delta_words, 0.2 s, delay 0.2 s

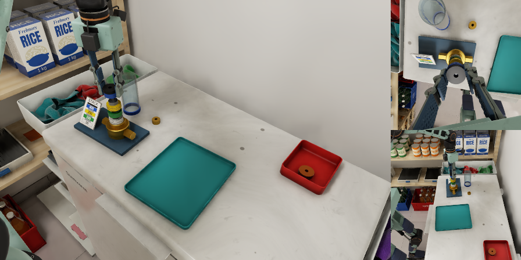R -216 428 655, 1 100 0, 98 -1 -22, 36. Base. Camera 605, 2 66 75, 100 -3 0

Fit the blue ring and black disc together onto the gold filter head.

R right 1 down 11 close 10 B500500500
